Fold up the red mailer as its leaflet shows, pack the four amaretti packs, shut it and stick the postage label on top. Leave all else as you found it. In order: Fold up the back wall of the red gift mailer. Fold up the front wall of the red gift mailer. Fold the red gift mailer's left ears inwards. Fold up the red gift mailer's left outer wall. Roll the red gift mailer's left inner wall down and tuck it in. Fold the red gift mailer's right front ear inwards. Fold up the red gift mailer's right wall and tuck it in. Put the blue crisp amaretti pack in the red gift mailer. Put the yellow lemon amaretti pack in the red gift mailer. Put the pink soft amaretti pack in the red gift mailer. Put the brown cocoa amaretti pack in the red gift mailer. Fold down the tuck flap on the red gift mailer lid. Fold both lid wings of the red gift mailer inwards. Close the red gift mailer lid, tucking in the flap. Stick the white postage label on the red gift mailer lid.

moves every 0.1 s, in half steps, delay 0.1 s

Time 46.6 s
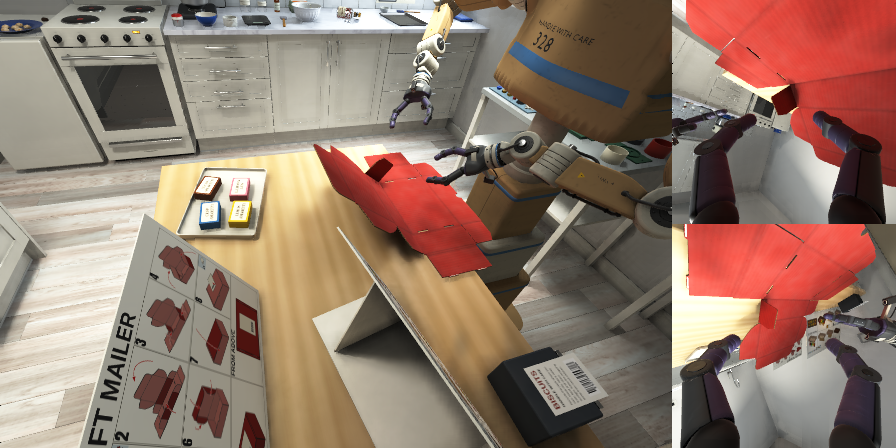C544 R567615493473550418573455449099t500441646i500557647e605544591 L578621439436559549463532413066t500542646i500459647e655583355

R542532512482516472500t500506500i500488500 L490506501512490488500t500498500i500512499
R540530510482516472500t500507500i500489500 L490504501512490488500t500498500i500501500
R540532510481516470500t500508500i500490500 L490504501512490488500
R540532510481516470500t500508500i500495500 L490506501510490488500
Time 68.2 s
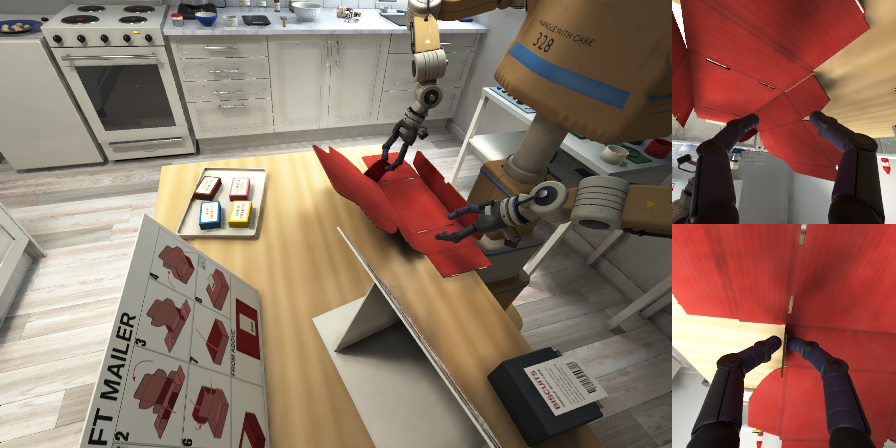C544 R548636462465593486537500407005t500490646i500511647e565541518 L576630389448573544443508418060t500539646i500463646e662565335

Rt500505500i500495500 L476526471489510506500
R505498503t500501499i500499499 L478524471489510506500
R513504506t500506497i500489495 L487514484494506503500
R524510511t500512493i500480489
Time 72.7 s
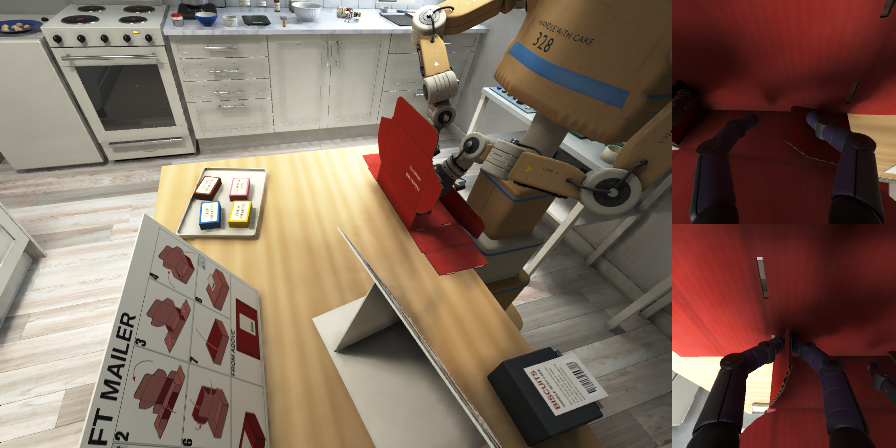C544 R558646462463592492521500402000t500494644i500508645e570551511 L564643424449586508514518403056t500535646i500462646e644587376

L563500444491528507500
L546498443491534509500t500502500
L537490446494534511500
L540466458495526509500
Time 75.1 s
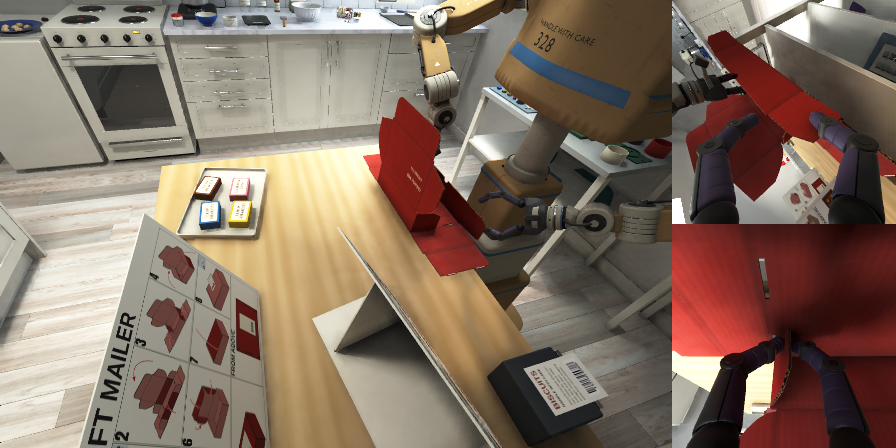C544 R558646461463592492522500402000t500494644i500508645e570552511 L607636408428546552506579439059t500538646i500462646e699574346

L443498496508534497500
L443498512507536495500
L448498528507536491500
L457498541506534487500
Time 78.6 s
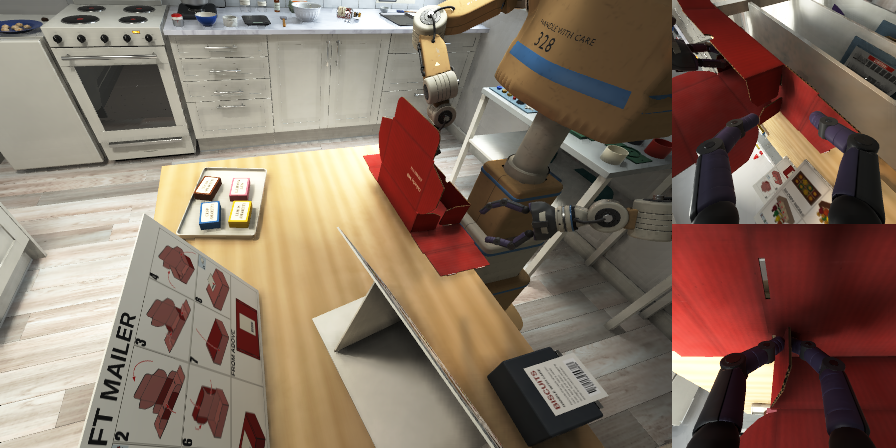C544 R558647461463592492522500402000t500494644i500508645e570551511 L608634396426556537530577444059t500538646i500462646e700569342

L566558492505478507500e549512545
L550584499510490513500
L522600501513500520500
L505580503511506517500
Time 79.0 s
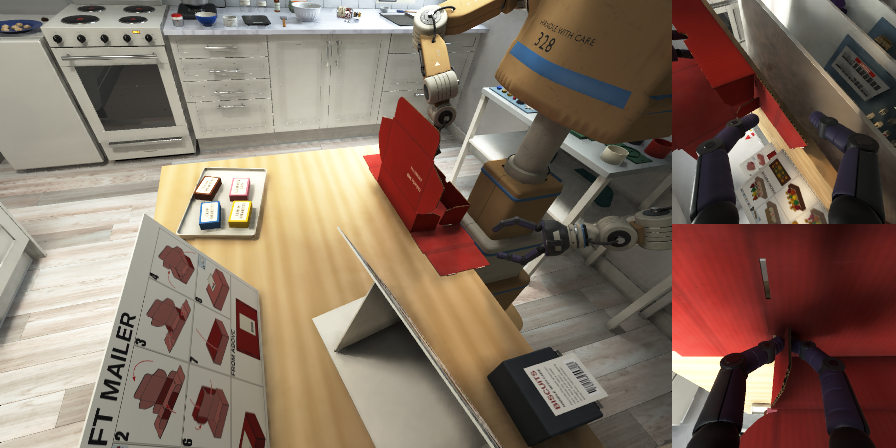C544 R558647461463592492522500402000t500494644i500508645e570552511 L619648393418548530531582452059t500538646i500462646e710572351

L501538504505504507500
hold
hold
L500498502500500500500
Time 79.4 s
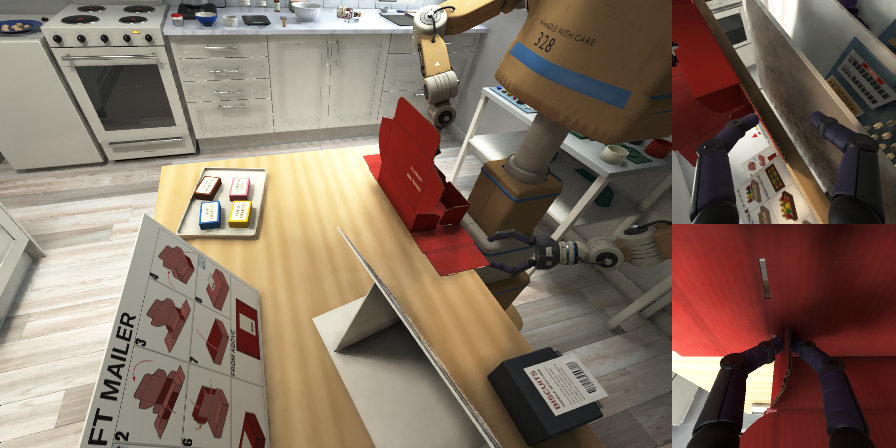C544 R558647461463592492522500402000t500494644i500508645e570552511 L619656393416542533525586455059t500538646i500462646e707579357

hold
hold
L499472533502512502500
L497446563505526503500
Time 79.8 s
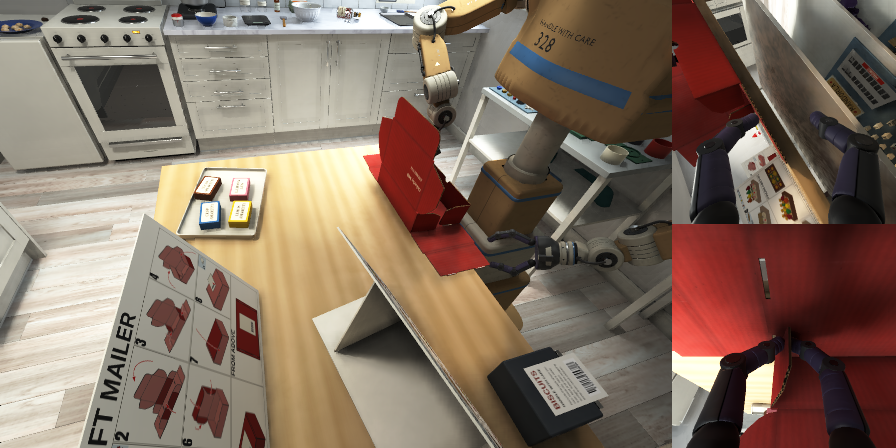C544 R558647461463592492522500402000t500494644i500508645e570552511 L619656394416542534524586455059t500538646i500462646e707579357

L495438576507530505500
L493440576507530507500
L489438578507530509500
L488442581507530509500
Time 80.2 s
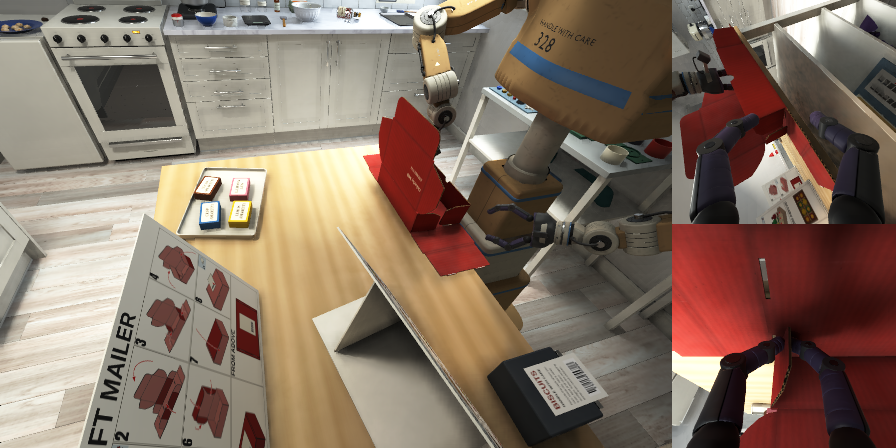C544 R558647461463592492522500402000t500494644i500508645e570552511 L618643411424536554511589455059t500538646i500462646e705576352

L482452582509526509500
L474460587509524509500
L466472586507522507500
L458482585505518505500
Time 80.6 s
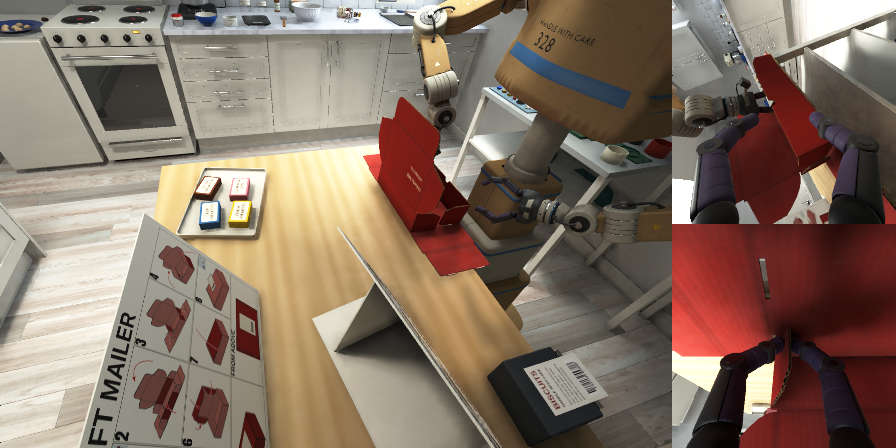C544 R558647461463592492522500402000t500494644i500508645e570552511 L613633429433528569497592460059t500538646i500462646e698579352

L452490584503516506500
L449492578499518506500
L458488555491520509500
L468486529484520514500
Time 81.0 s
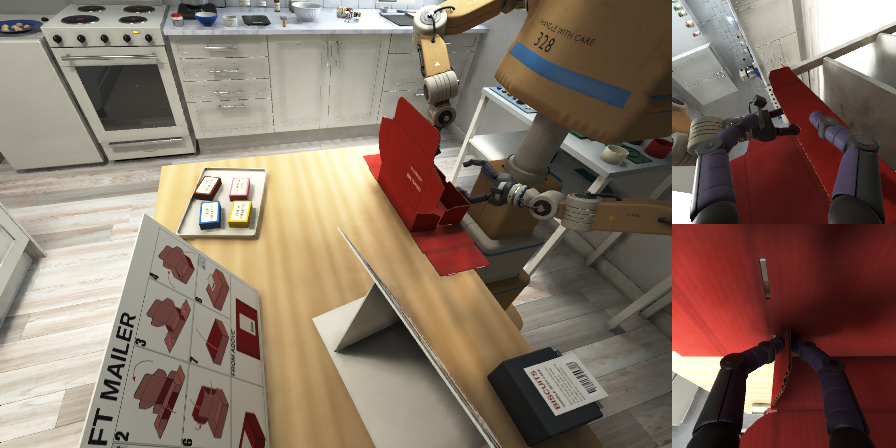C544 R558647461463592492522500402000t500494644i500508645e570552511 L603631446441524577487592462059t500538646i500462646e686588360

L473486510482516515500
L478490499483512511500
L477492495483510509500
L479494497485508508500
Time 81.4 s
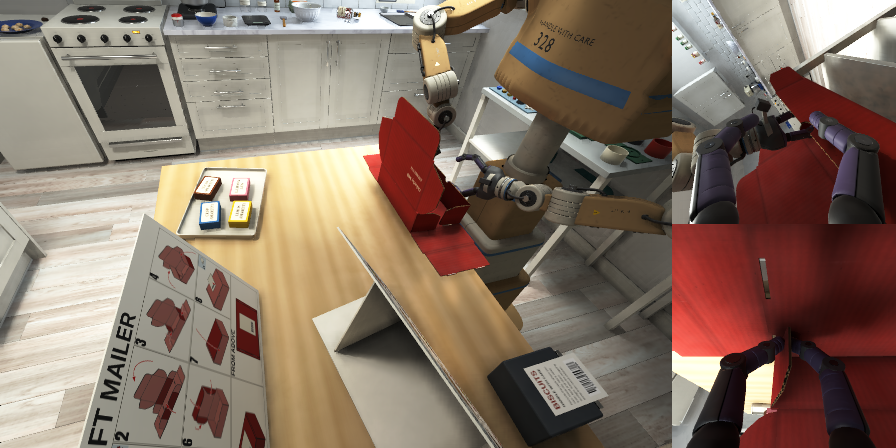C544 R558647461463592492522500402000t500494644i500508645e570552511 L597629448448529580474584453059t500538646i500462646e676588360

L488494498491506505500
L496496499498500500500t500500501
L514502502511492492500
L535508501520484485500
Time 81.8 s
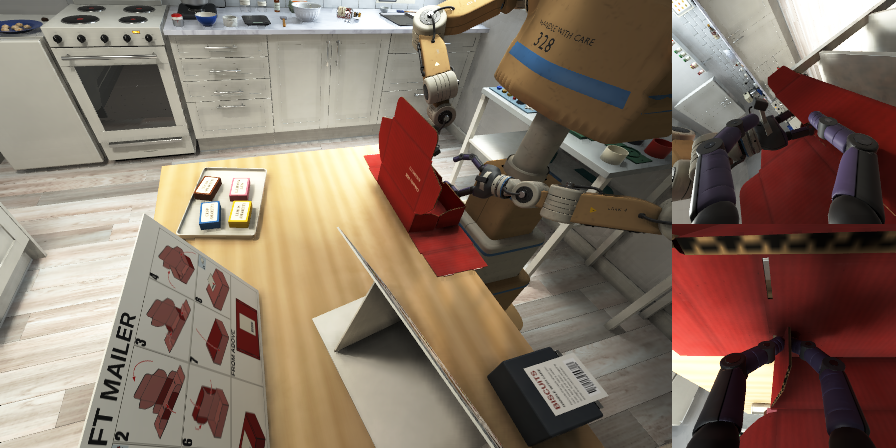C544 R558647461463592492522500402000t500494644i500508645e570552511 L595629447449531580472582450059t500538646i500462646e672588358

L551512478522476483500
L562512452520472483500
L563512432512470486500
R502506502 L563516418506470487500
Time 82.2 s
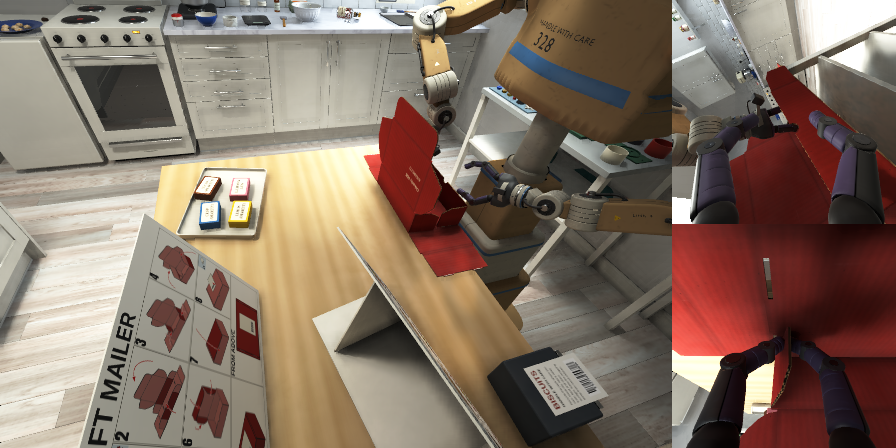C544 R558647461463592492522500402000t500494644i500508645e570552511 L606632440439527574491591459059t500538646i500462646e686587358

L552524414500470488500
L543534411496468488500
L533542410493470491500
L527548409488470490500
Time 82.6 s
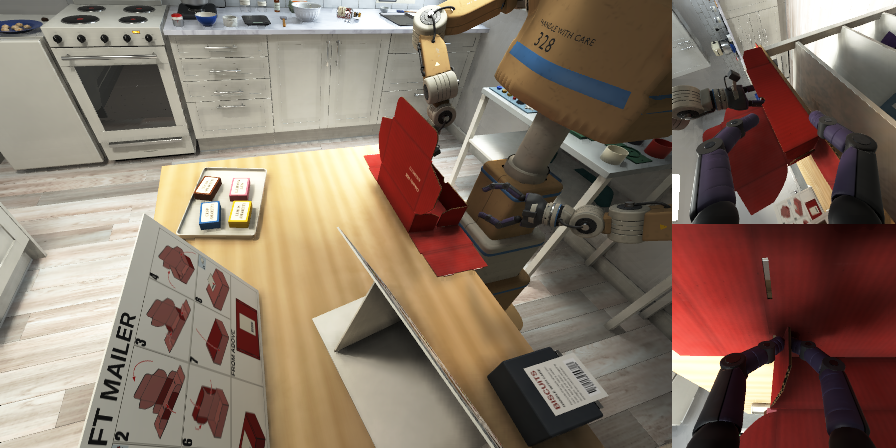C544 R558647461463592492522500402000t500494644i500508645e570552511 L617638420427534559509591459059t500538646i500462646e702579353

L523554410486470490500
L518558415487470494500e516498510
L501566427492476499500e497518521
L488570443494484501500
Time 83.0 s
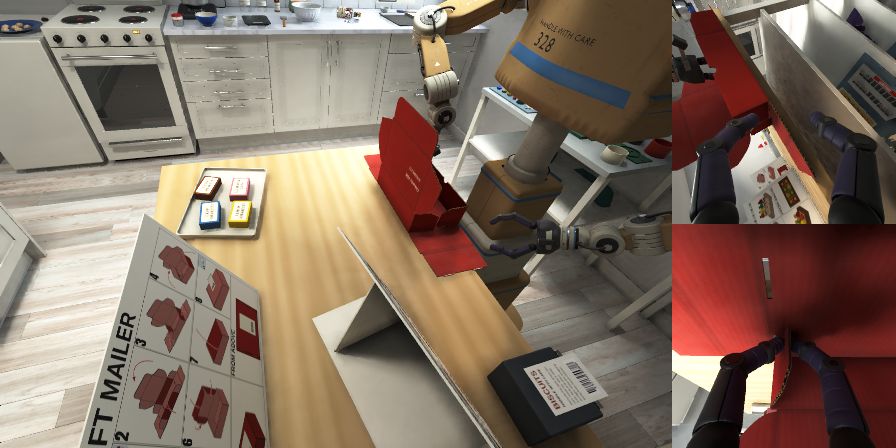C544 R558647461463592492522500402000t500494644i500508645e570552511 L620651401419542540523586455059t500538646i500462646e708576354

Rt500513494 L487546470496490501500
hold
hold
hold
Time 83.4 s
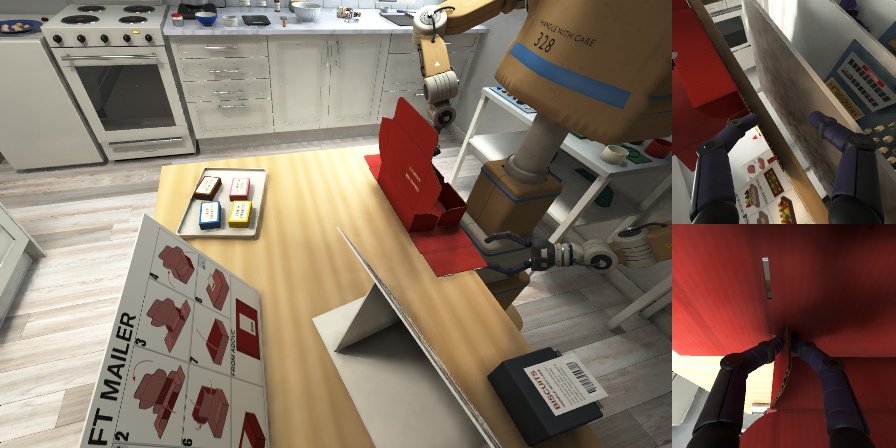C544 R558647461463592492522500402000t500494645i500508645e570552511 L618659394416542534524586455059t500538646i500462646e705580358

L489530496503504506500
L472556488505508509500
L451544483505506507500
L437518481503502504500
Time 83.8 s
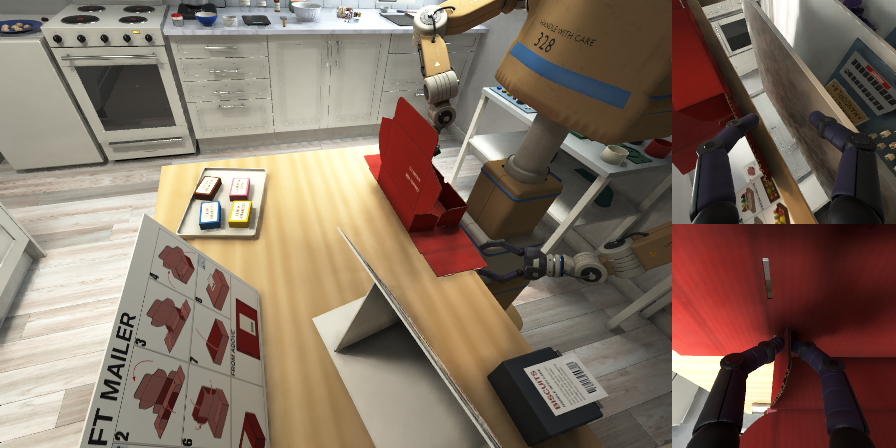C544 R558647461463592492522500402000t500494645i500507645e570552511 L614666393415537538519588456059t500538646i500462646e699585361

L439488483
L452464489
L475450494495498493500
L492442501492498489500
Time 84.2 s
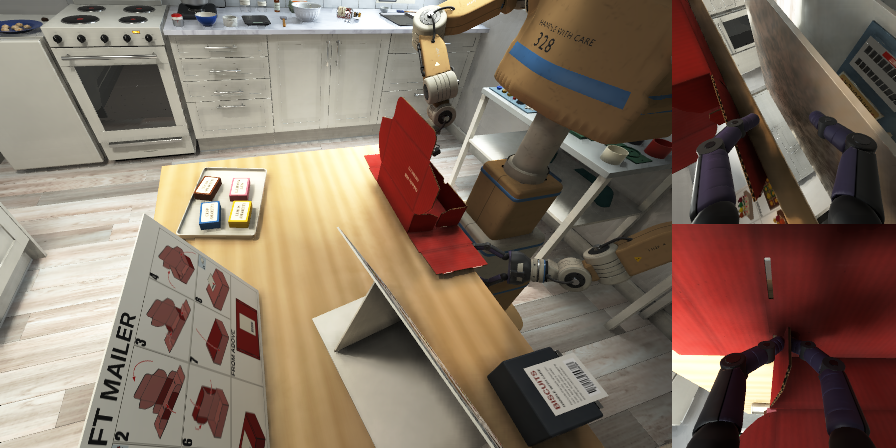C544 R558646461463592492522500402000t500494645i500507645e570552511 L602663389415537539518588457058t500538646i500463646e691587360

L501438508492496487500
L499438510492494487500i500497500
L492440515492494487500
L488444518492496487500i500495500
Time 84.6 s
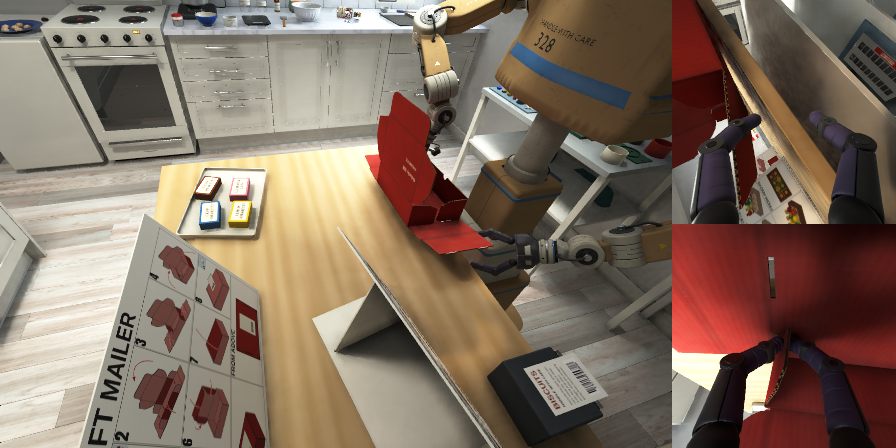C544 R558646461462592492521500402000t500493645i500507645e570551511 L602651390418547533529583452056t500538647i500465646e698580352

R504502501t500516492i500478488 L488456516495498491500
R504494501 L488470514i500495501
L488470516i500495501
L489466520
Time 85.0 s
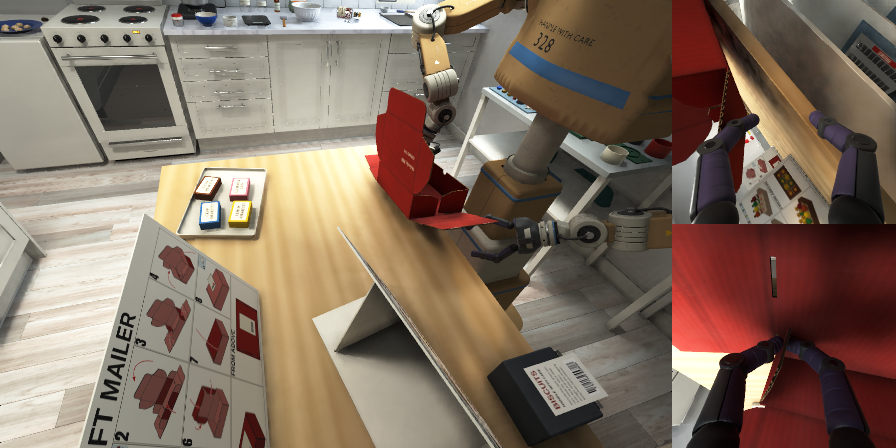C544 R558645462463593492522500402000t500493645i500507645e569551511 L599643392421552531534580450059t500538647i500462647e698577349

L488464526501502504500
R504498499 L484466531503502508500
L472468532506504511500i500499499
L458470530508506515500
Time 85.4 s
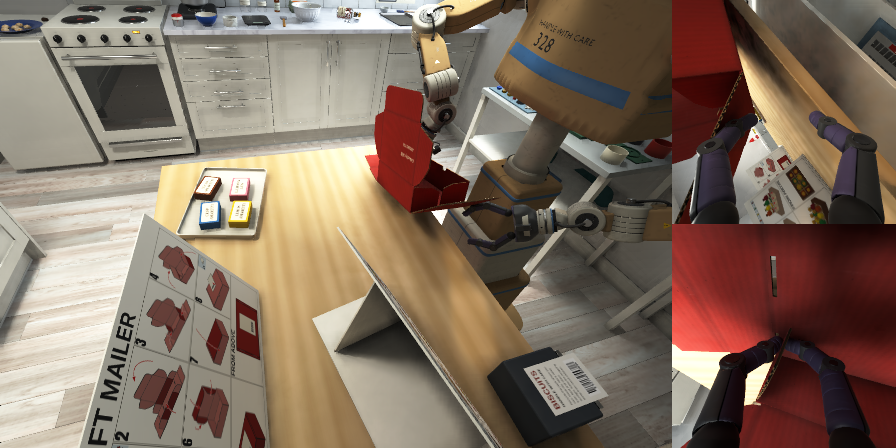C544 R558645462463593492521500402000t500492646i500507645e569551511 L596636397419549532530582451061t500538647i500461647e698578350

L444478534513508520500
L441490539513508522500
L456498545496508513500
L481504547475508498500
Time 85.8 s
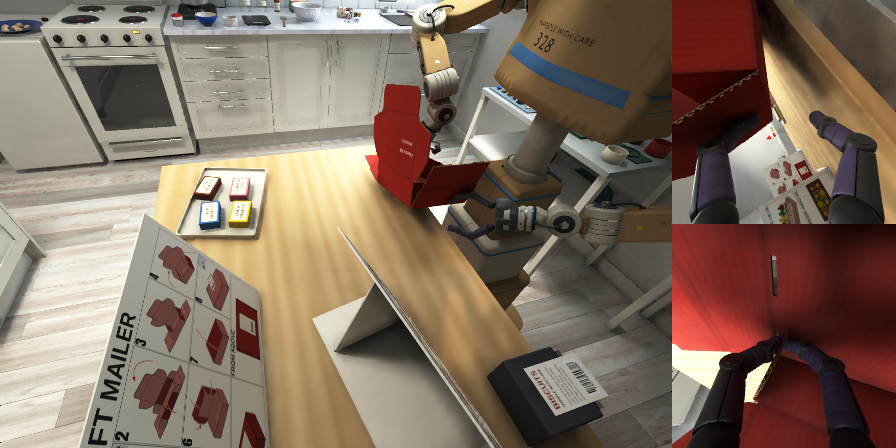C544 R558645462463593492521500402000t500491646i500506645e569551511 L584632404415534540515589457057t500538647i500464646e691583354

L492506544466508489500i500494502
Rt500519491i500479490 L493504535465508483500i500490503
L494504527465508483500i500489503
L495504523465508483500i500486502
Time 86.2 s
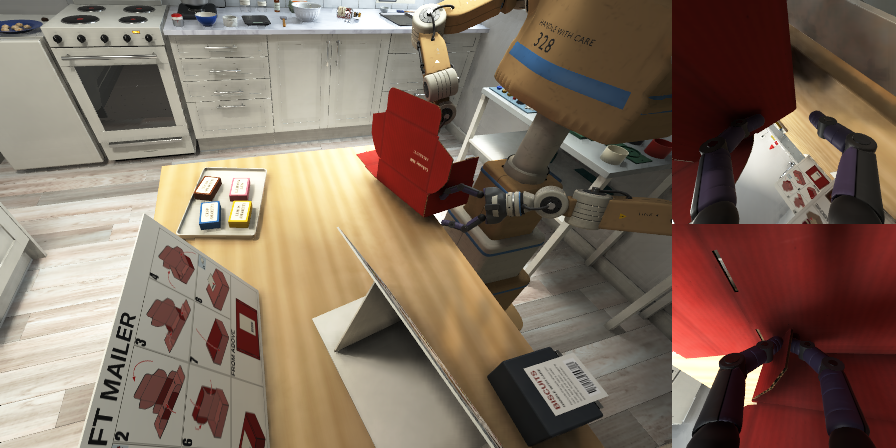C544 R557645462463592492521500402000t500491646i500507645e569551511 L582634411420549535518575437052t500538647i500470645e686586357

Ri500478488 L496504525465506481500i500484502
L494504525467506483500i500480503e457514521
L495504521478504489500i500477503
Li500475502
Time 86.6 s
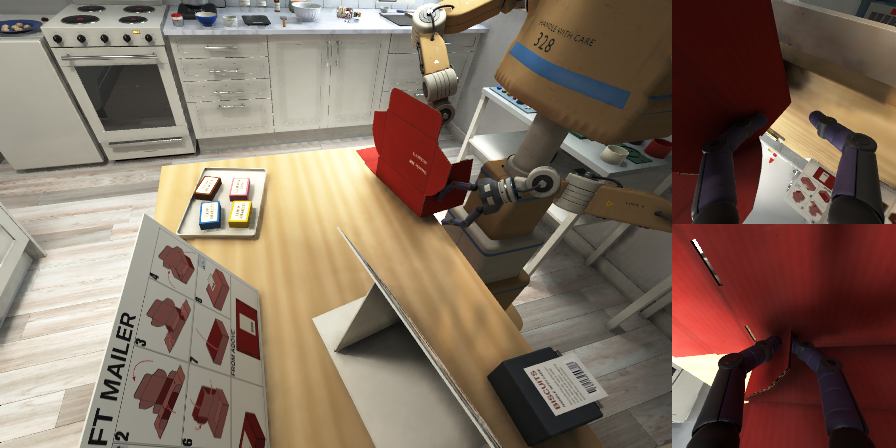C544 R557645463462592493520501402000t500489647i500506646e569551512 L582635413428564526522557421049t500538647i500473645e680588359

Li500473501
Li500472501
Li500470501
Li500468500
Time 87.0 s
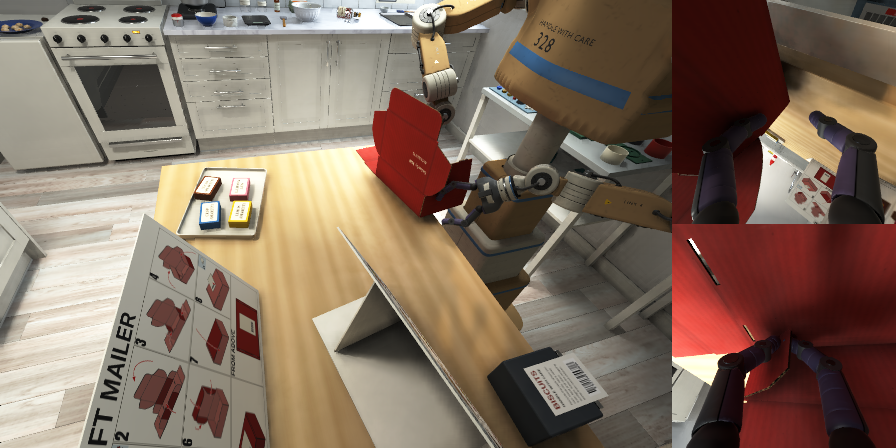C544 R557645463462592494520502402000t500488647i500506646e569551512 L582635414428565526522556420050t500538647i500472646e679588359

Li500466500
Li500465499
Li500464499
Li500464499
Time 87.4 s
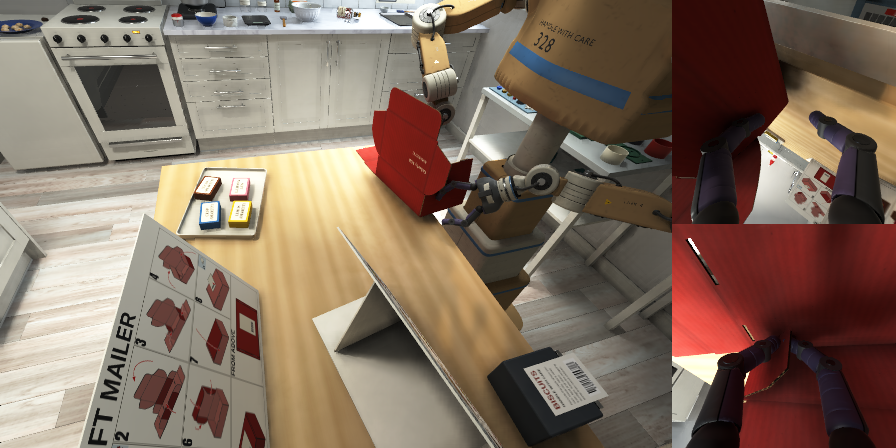C544 R556645463462592494520502402001t500488647i500505646e569551512 L582635413428565526522556420053t500538647i500469646e679588359

Li500463498
Li500462498
L496500513502498500500i500461498
L499498510511494506500i500461497
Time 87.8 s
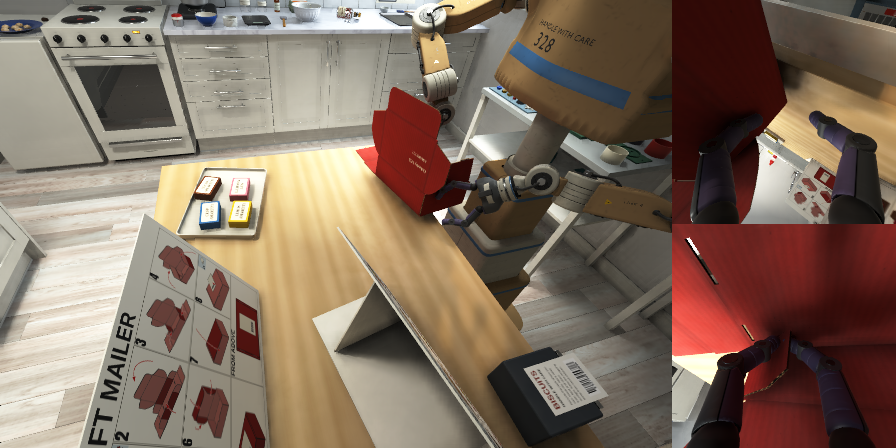C544 R556645463462592494520502402001t500488647i500505646e569551512 L582635413428565526522557421055t500538647i500467646e679588359

R516500487 L503496506520492511500i500461497
R516500487 L505494503524492511500
R516502487 L504494501524492511500
L505494495524492513500i500474497
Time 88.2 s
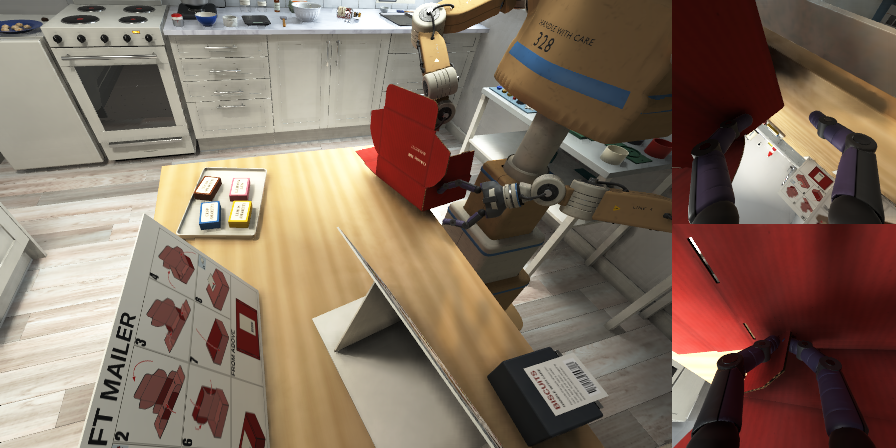C544 R557644463462592493520501402001t500487647i500505646e569550512 L583634413423554532521570432069t500538647i500453647e683587358

R513504490 L505496491524494513500i500480497
L504496489524494513500i500488498
L505496491522494511500i500496499
L505496495i500504501
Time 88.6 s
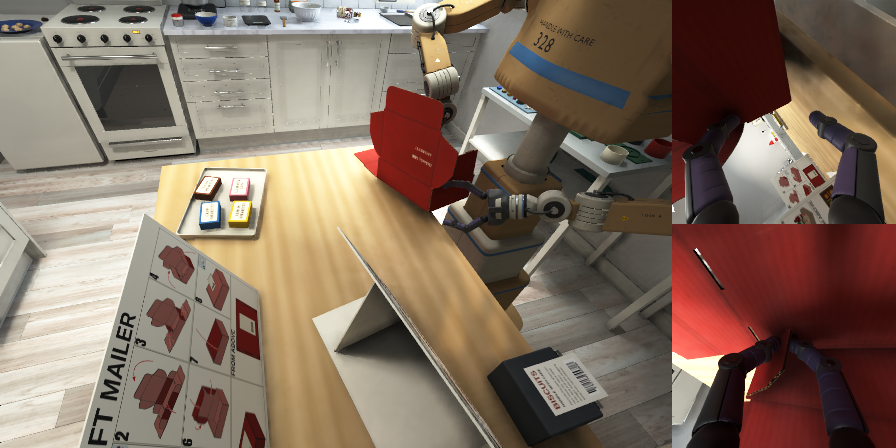C544 R558644462463593492521500402000t500490647i500505646e569550511 L584634410416540538516583447083t500538647i500438646e688586358

R504500499 L504498499i500509501
Rt500518491i500478487 Li500512501
Ri500477486 Li500513501
Li500512501
